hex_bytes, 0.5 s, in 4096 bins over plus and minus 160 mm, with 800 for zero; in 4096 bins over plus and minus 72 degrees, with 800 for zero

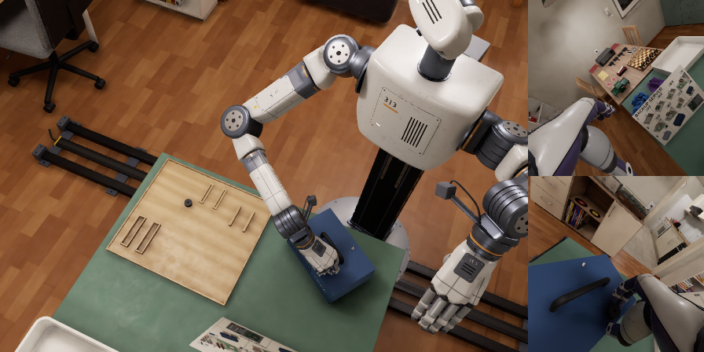R 202 1373 526, 3 100 -2, 87 -4 -48, 28, tips 14 26 124, 24 70 126, 6 68 125, -10 41 61, -22 39 55. L 335 884 285, 0 100 0, 62 0 79, 96, tips 15 12 123, 21 -106 124, 4 -106 125, -13 -107 122, -28 -104 102. Base. Camera 1487, 2 86 51, 100 -3 0

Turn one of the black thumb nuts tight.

7ED80E7FF7F883E30AB2580B7F780D8017ED7F38008008008008008247FD801814800800800800800800000800800800800800800800800800800800800800800800800800800
